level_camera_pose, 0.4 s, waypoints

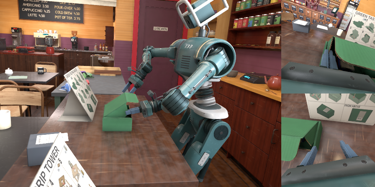R -73 325 1333, -58 80 -18, -44 -11 89, 75. L -46 360 1054, -96 24 -14, -16 -5 99, 2. Base. Camera 462, 1 24 97, 100 -6 0
R482581583442580482456489589075 L488590513404524486484495599002 B500500500

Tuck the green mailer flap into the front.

R480573583476595483422492562075 L488590513404523486484495599000
